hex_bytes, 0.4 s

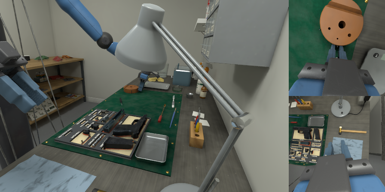R -225 133 304, 64 77 -2, -3 0 -100, 27. L -10 348 1106, -26 97 5, 22 0 98, 14. Base. Camera 374, 2 34 94, 100 -5 0

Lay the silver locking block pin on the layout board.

800800800800800800B52800800800800800800FFF800800800
